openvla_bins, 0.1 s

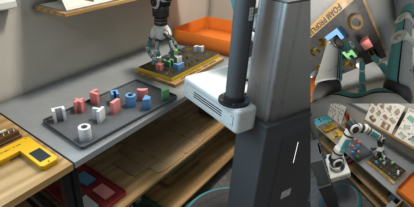R 27 -220 1506, 2 88 48, -81 -27 52, 54, tips 0 -35 146, 108 -35 134, 20 28 146, -21 28 146, -108 -35 133. Base. Camera 1410, -2 -88 -48

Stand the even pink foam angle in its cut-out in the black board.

113 135 115 128 118 122 87 128 128 128 128 128 128 128 128 128 128 128 128 127 128 127 128 128 128
